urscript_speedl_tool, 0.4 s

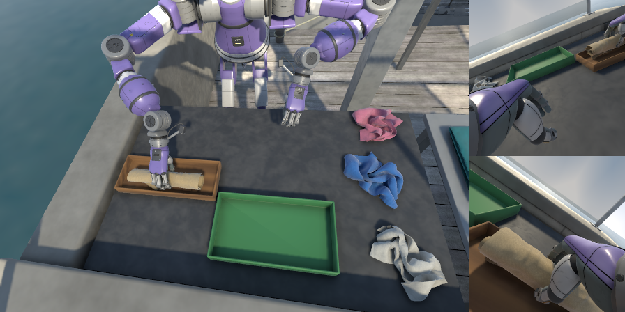R -326 799 411, 2 99 -15, -14 -15 -98, 47, tips 16 16 124, 21 79 126, 4 78 125, -13 76 122. L 115 745 623, -24 97 2, 9 0 100, 32, tips 14 -23 124, 21 -71 126, 4 -71 125, -13 -71 122. Base. Camera 1647, -9 85 52, 99 11 0

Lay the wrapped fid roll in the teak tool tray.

speedl(in_tool([-0.002, -0.034, 0.025, 0.21, 0.00, 0.01]), a=5) # right
rq_move(168) # right
set_thumb([0.000, 0.000, 0.000]) # right
set_index([0.000, 0.000, 0.000]) # right
set_middle([0.000, 0.000, 0.000]) # right
set_ring([0.000, 0.000, 0.000]) # right
speedl(in_tool([0.000, 0.000, 0.000, 0.00, 0.00, 0.00]), a=5) # left
rq_move(169) # left
set_thumb([0.000, 0.000, 0.000]) # left
set_index([0.000, 0.000, 0.000]) # left
set_middle([0.000, 0.000, 0.000]) # left
set_ring([0.000, 0.000, 0.000]) # left
set_base([0.000, 0.000, 0.000])
